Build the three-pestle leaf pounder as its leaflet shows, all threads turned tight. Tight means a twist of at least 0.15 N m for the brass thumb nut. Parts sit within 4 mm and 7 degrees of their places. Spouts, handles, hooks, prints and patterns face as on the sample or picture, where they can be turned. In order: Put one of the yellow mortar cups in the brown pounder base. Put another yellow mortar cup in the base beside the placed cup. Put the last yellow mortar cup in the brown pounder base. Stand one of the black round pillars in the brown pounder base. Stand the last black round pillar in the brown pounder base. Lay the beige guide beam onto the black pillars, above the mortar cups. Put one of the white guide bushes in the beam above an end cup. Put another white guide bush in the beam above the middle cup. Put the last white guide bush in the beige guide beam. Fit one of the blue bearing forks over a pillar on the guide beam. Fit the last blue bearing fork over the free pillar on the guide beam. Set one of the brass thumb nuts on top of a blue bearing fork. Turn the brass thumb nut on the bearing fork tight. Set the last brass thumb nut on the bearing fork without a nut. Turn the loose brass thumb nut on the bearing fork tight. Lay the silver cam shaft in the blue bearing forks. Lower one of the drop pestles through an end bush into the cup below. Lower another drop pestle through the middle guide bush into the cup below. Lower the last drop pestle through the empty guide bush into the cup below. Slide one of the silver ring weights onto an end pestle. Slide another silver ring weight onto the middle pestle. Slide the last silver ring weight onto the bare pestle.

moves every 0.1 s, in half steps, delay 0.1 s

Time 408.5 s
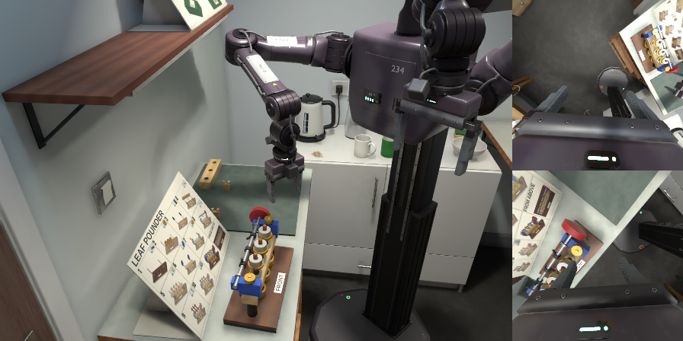C531 R514673502499600499585501553080e485575563 L571589407500600500438500578110e642522437

hold
hold
hold
hold
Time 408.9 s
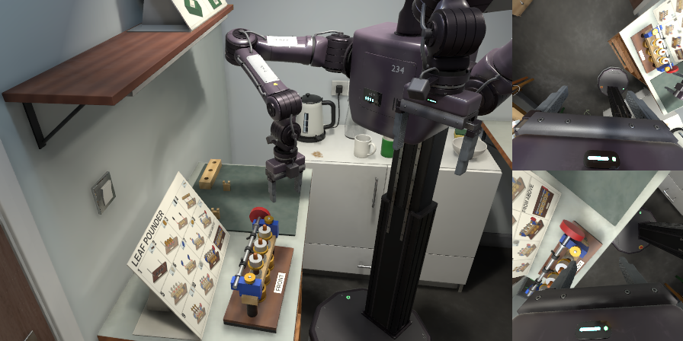C531 R514673502499600499585501553080e485576564 L571589407500600500438500578110e642522437

hold
hold
hold
hold
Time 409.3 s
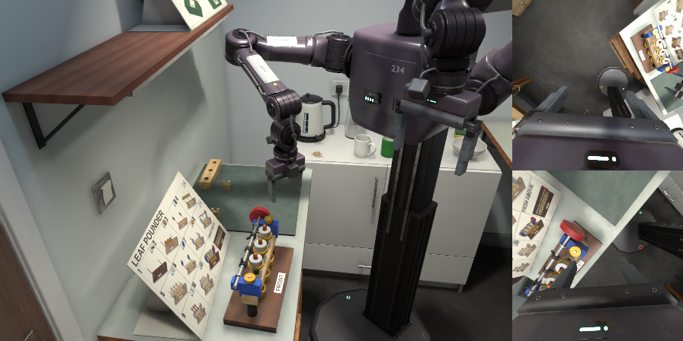C531 R514674502499600499585501553080e485576564 L571589407500600500438500578110e642522437

hold
hold
hold
hold
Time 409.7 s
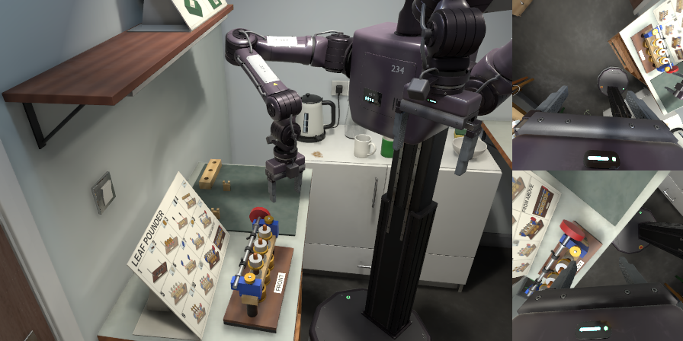C531 R514673502499600499585501553080e485576564 L571589407500600500438500578110e642522437

done
